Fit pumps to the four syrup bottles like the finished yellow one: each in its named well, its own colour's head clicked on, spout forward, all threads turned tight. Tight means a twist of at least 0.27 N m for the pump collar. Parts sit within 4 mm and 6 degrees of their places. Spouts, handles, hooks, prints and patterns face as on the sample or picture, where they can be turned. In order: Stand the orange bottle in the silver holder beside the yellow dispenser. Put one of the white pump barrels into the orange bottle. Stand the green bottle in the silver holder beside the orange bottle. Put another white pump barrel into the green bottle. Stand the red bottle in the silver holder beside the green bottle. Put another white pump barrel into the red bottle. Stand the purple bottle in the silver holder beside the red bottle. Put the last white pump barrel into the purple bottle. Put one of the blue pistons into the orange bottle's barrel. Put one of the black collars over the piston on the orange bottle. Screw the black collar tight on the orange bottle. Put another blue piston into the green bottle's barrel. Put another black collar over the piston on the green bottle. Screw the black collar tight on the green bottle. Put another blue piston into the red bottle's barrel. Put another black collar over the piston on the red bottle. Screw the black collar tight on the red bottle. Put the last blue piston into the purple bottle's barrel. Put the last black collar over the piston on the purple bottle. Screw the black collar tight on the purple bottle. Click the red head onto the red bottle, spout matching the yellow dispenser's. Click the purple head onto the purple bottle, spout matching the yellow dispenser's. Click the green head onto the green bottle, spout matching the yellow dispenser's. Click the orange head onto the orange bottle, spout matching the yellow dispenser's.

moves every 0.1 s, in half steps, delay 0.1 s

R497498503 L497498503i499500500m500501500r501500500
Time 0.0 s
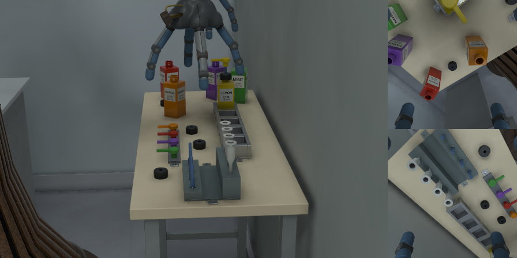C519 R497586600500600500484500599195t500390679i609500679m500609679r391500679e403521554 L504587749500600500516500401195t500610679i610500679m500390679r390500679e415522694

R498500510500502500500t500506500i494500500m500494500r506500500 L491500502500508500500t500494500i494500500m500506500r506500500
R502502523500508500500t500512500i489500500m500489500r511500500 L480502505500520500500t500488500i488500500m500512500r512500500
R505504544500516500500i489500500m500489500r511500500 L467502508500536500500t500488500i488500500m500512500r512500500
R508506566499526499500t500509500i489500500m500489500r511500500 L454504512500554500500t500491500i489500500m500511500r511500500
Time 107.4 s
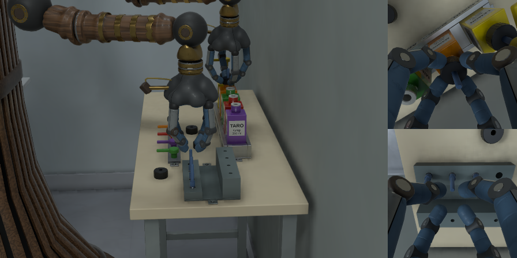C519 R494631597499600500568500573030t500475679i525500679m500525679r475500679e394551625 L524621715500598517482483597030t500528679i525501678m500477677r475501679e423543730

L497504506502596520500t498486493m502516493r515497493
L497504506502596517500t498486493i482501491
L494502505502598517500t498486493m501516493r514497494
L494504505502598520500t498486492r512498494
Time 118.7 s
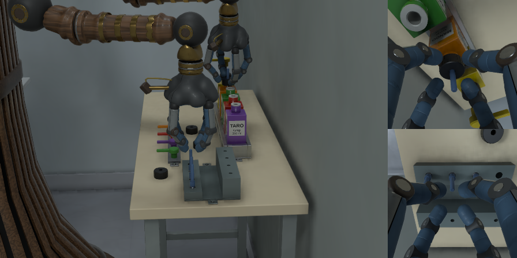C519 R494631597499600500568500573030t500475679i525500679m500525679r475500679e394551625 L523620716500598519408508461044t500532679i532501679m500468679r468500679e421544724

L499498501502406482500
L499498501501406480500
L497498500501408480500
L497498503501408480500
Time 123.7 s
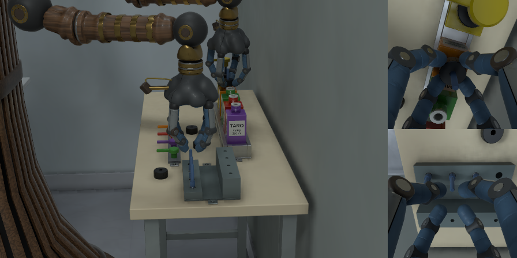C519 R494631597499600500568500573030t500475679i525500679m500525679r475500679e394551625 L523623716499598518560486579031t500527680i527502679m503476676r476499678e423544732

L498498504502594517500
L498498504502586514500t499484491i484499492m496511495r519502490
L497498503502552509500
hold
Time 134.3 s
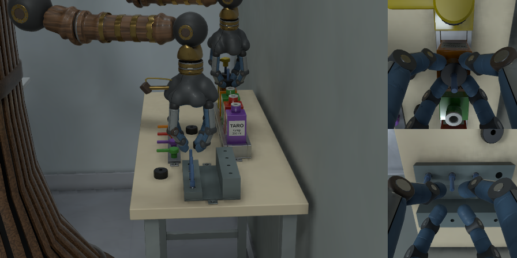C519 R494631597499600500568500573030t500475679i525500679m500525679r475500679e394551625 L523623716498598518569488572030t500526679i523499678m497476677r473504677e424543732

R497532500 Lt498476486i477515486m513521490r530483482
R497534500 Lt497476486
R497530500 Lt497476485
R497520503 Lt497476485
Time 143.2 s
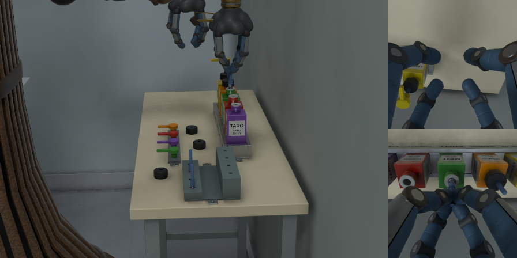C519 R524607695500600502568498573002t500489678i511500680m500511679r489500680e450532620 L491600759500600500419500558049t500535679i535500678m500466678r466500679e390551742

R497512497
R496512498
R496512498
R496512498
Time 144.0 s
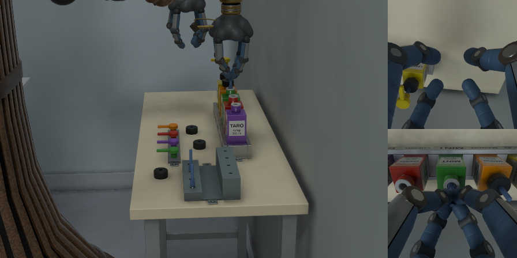C519 R524612695500600502568498573002t500489678i511500680m500511679r489500680e450532621 L491600759500600500419500558049t500535679i535500678m500466678r466500679e390551742

R496512498
R496512498
R496512498
R497512500
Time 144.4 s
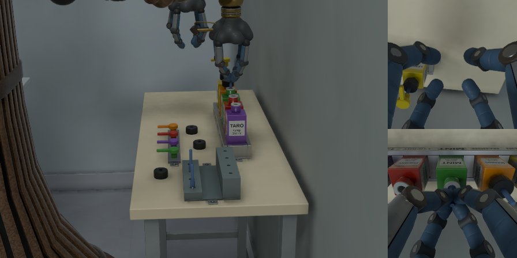C519 R524614695500600502568498573002t500489678i511500680m500511679r489500680e449533621 L491600759500600500419500558049t500535679i535500678m500466678r466500679e390551742

R496512498
R497512497t500509495i482501489r518502489
hold
hold
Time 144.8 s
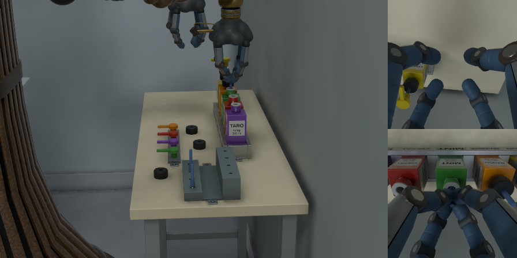C519 R524615695501600502568498573002t500489678i511500680m500511679r489500680e449532621 L491600759501600500419500558049t500535679i535500678m500466678r466500679e390551742

hold
R494506497t500504498i491501495m500492496r509501495
R494500497t500499500i499500500m500499500r501500500 L499500496
R496500498i501500500m500501500r499500500 L499506487
R496500498t500499500i501500500m500501500r499500500 L498512474
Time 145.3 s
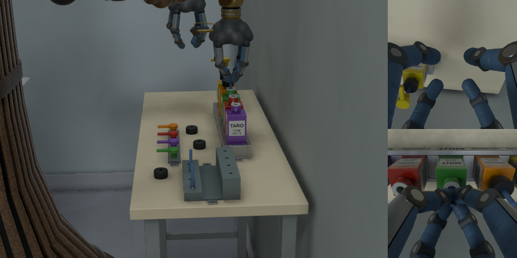C519 R524614695501600502568498573005t500488679i512500680m500512680r488500680e449533621 L492600758500600500419500558049t500535679i535500678m499466678r466500679e390551742

Rt500498499i502500499m500502499r498500499 L499522455
R496496498t500497499i503500499m500503499r497500499 L500532435
R497484497t500491500i510500499m500510499r490500499 L501540421500500500500
R497470497t500488500i513500499m500513499r487500499 L503548414
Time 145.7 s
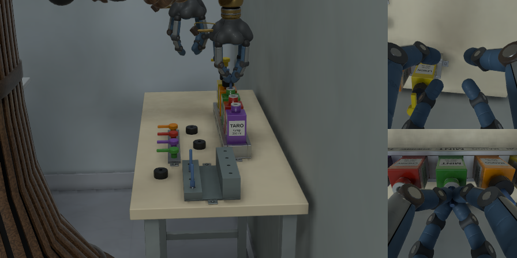C519 R524614695500600502568498573008t500486678i513500680m500514679r486500679e449533621 L492605749500600500419500558049t500535679i535500678m500466678r466500679e389551741

R496458493t500492501i510500500m500510500r490500500e509494489 L503552411
R492454483 L502552409
R488470457 L502554412
R481492434 L503556414
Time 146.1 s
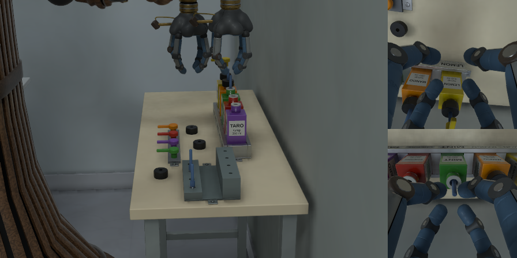C519 R524606694501600502568498573030t500475679i524500679m500525679r475500679e449533618 L493617730500600501419499558049t500535679i535500678m500466678r466500679e389551740

R476506414 L503558414
R472512404499500501500 L503560417
R472516401e438528464 L503560422497500500500
R472518401e438526470 L501558429
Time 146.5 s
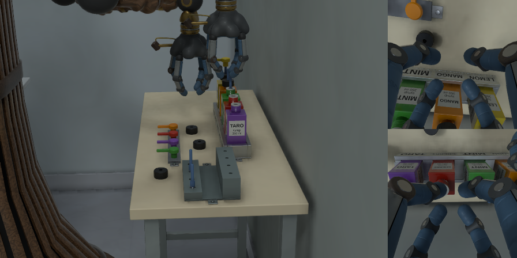C519 R518607674501600503568498573030t500476679i525500679m500525679r475500679e432541608 L493632709499600501419499558049t500535679i535500678m500466678r466500679e395551737

R472520401e433524480 L500554446
R471520402 L500548465
R471520402496500501500 L499536484
R469520404 L499524496
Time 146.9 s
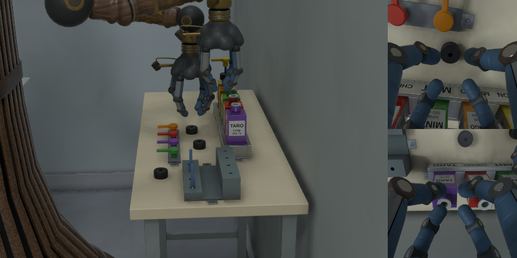C519 R513610655501600503568497573030t500476679i525500679m500525679r475500679e419546606 L494643699499600500419499558049t500535679i535500678m500466678r466500679e398550735

R470520401 L499512501
R470520401
R471518402 L499498501
R471520402
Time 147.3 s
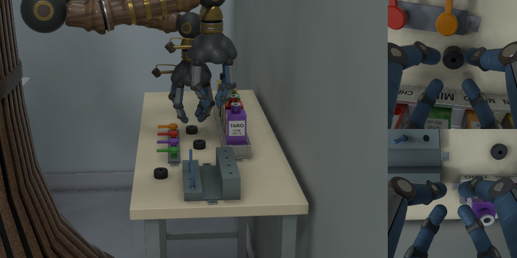C519 R507614633500600502568498573030t500476679i525500679m500525679r475500679e404550612 L494646698499600500419500558049t500535679i535500678m500466678r466500679e399550735

R471520399496502501500
R471520399
R471520402
R471520402
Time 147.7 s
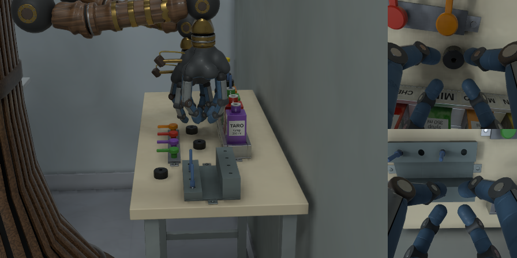C519 R501619612500600502568499573030t500476679i525500679m500525679r475500679e397551620 L494646698499600500419500558049t500535679i535500678m500466678r466500679e399550735

R474522405
R476524414
R479528432
R483530451497500500500
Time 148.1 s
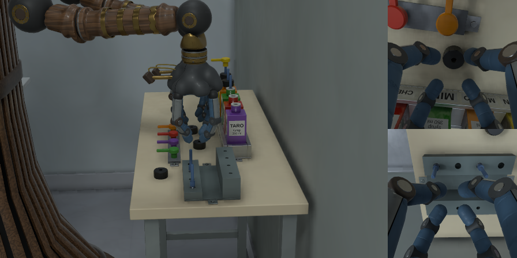C519 R496624591500600501568499573030t500476679i525500679m500525679r475500679e396551620 L494646698499600500419500558049t500535679i535500678m500466678r466500679e399550735

R490526474
R495520494
R499510501
hold
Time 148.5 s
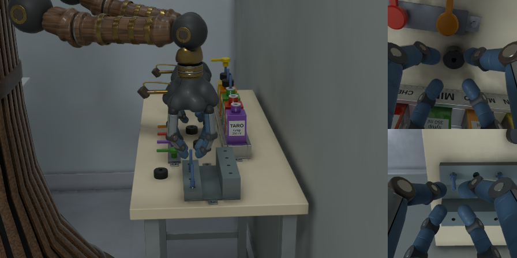C519 R494630584500600501568500573030t500476679i525500679m500525679r475500679e396551619 L494646698499600500419500558049t500535679i535500678m500466678r466500679e399550735

hold
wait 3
R498498504 L498498504
R497498506
hold
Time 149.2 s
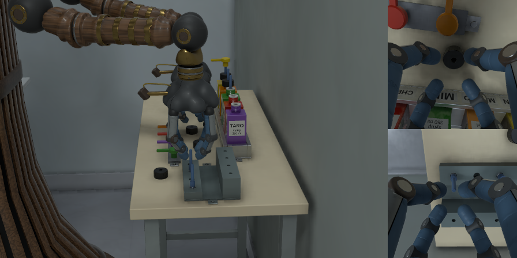C519 R494631584500600500568500573030t500476679i525500679m500525679r475500679e396551619 L494646699499600500419500558049t500535679i535500678m500466678r466500679e399550735

L499500501
hold
L499500501
L497510503
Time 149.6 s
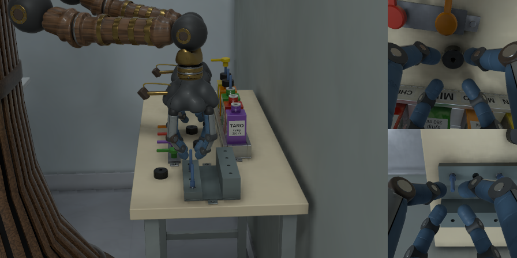C519 R493630585500600500568500573030t500476679i525500679m500525679r475500679e396551620 L494646699499600500419500558049t500535679i535500678m500466678r466500679e399550735

L497524503
L497534503
L496536501
L497530500
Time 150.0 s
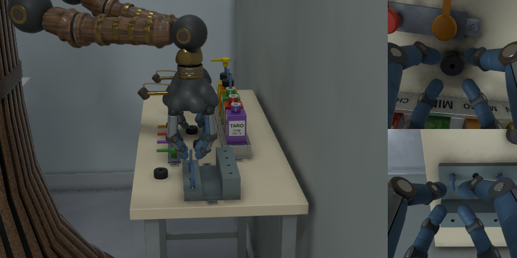C519 R493630585500600500568500573030t500476679i525500679m500525679r475500679e396551620 L494652699499600500419499558049t500535679i535500678m500466678r466500679e401550734

L499522501500500497500
L499510501
hold
L499498501
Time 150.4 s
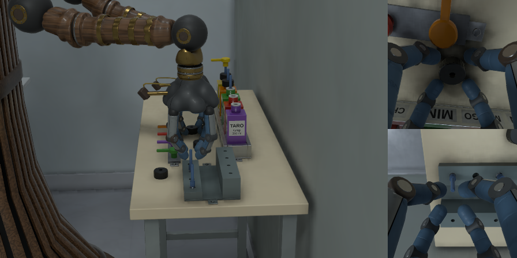C519 R494631585500600500568500573030t500476679i525500679m500525679r475500679e396551620 L494656699500600500419500558049t500535679i535500678m500466678r466500679e402550734

hold
Lt500497500i498500501m500502501r503500500
Lt500494500i496500501m500504501r505500500
Lr505500500
Lt500494500i494500500m501506500r506500500
Lt500495500i494500500m501506500r506500500
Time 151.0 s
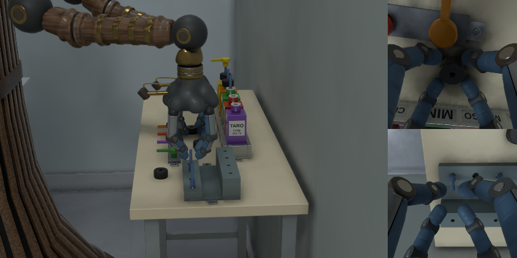C519 R494631585500600500568500573030t500476679i525500679m500525679r475500679e396551620 L494657699500600500419500558041t500530679i532500679m499469680r469500679e402550734

Lt500495500i494500500m500506500r506500500
Lt500494500i494500500m500507500r506500500
Lt500499499i497500499m500501499r501500499
Lt500495497i492500496m500509495r508500496
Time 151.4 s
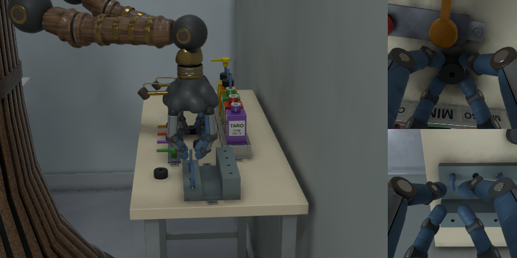C519 R493630585500600500568500573030t500476679i525500679m500525679r475500679e396551620 L494656699500600500419500558032t500525680i527500680m500474681r474500680e402550734

Lt500490494i486500492m500516491r515500492
L499498501t500487493i481500490m500521489r520500490
Lt500491496i488500494m500514494r514500494
hold
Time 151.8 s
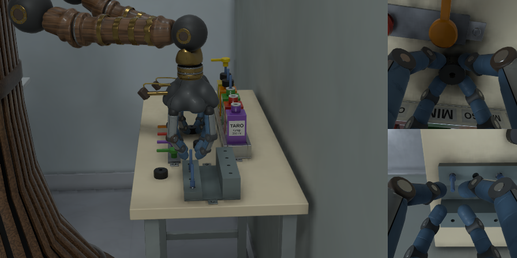C519 R494631585500600500568500573030t500476679i525500679m500525679r475500679e396551620 L494656699500600500419500558030t500525679i525500679m500475679r475500679e402550734

hold
L499486501500490500500m500514493r513499493
L499470501499480501500
L499452501499460501500i487501494m500515493r514499493
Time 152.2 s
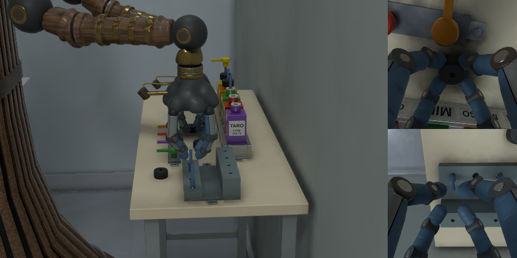C519 R494631585500600500568500573030t500476679i525500679m500525679r475500679e396551620 L494654699500600500416500554031t500525679i525500679m500475679r475500679e401550734

L499438501501438501500t500489495i485501493m500516492r516499492
L499430501501422501500t500488494i483501492m500518491r518499491
L499426501500412500500t500487493i483500491m500519490
L503428500500408500500r518500490
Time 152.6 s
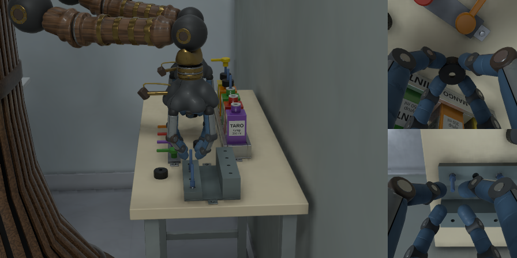C519 R493631585500600500568500573030t500476679i525500679m500525679r475500679e396551620 L494641699500600500400500507030t500525679i525500679m500475679r475500679e398550735

L507432502501406501500t500488494
L514434501500406503500
L521436500501404501500
L528440499501404501500
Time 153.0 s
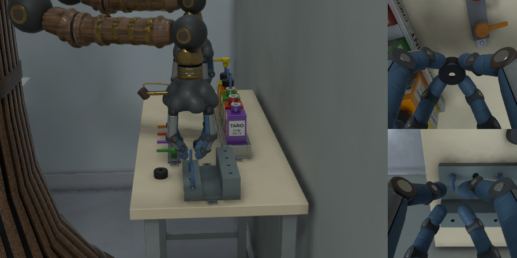C519 R493630585500600500568500573030t500476679i525500679m500525679r475500679e396551620 L496626699500600500420500440030t500525679i525500679m500475679r475500679e398550735

L536444498500404500500
L543450496500402500500
L550454495501402501500
L554458494501406501500
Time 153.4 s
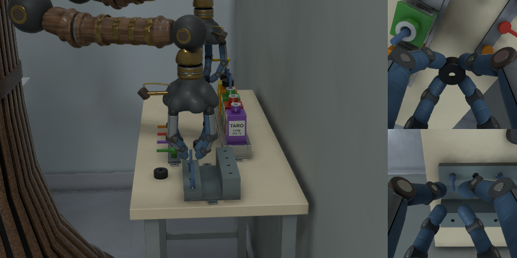C519 R493630585500600500568500573030t500476679i525500679m500525679r475500679e396551620 L505614698499600500482500402030t500525679i525500679m500475679r475500679e405549733

L557462494500410500500
L553466496500420500500
L550470495501430499500
L543480496501444499500
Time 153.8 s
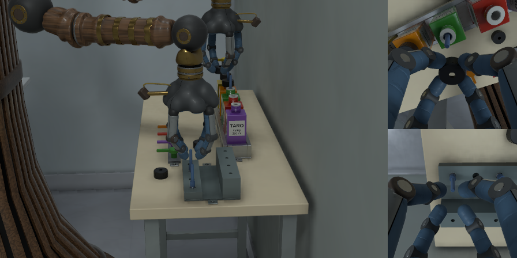C519 R494631585500600500568500573030t500476679i525500679m500525679r475500679e395551620 L518606696498600500546501411030t500525679i525500679m500475679r475500679e418545728

L535492500501456499500
L521502500500468500500
L506510500499478499500
L499510501500488497500
